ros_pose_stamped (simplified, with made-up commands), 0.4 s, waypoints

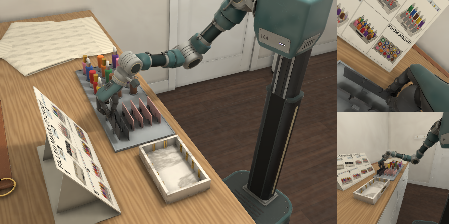R 601 -333 72, -1 0 -100, 96 -26 -1, 0, tips 15 38 124, 23 51 126, 6 52 124, -10 40 62, -21 40 56. Base. Camera 1141 661 913, -52 -61 -60, -77 64 2
pose: {position: {x: 0.6013, y: -0.3326, z: 0.0720}, orientation: {x: -0.794, y: -0.607, z: 0.003, w: 0.002}}
gripper: {position: 0.0000}
thumb: {thumb_x: 0.0146, thumb_y: 0.0377, thumb_z: 0.1243}
index: {index_x: 0.0233, index_y: 0.0508, index_z: 0.1257}
middle: {middle_x: 0.0062, middle_y: 0.0525, middle_z: 0.1241}
ring: {ring_x: -0.0098, ring_y: 0.0402, ring_z: 0.0621}
little: {little_x: -0.0209, little_y: 0.0399, little_z: 0.0562}
base: {forward: 0.0000, left: 0.0000, turn_left: 0.000}

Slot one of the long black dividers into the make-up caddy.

pose: {position: {x: 0.5927, y: -0.2808, z: 0.1316}, orientation: {x: -0.792, y: -0.611, z: 0.006, w: -0.001}}
gripper: {position: 0.0010}
thumb: {thumb_x: 0.0163, thumb_y: 0.0468, thumb_z: 0.1213}
index: {index_x: 0.0229, index_y: 0.0494, index_z: 0.1243}
middle: {middle_x: 0.0060, middle_y: 0.0505, middle_z: 0.1234}
ring: {ring_x: -0.0097, ring_y: 0.0406, ring_z: 0.0579}
little: {little_x: -0.0208, little_y: 0.0397, little_z: 0.0535}
base: {forward: -0.0006, left: -0.0008, turn_left: 0.000}
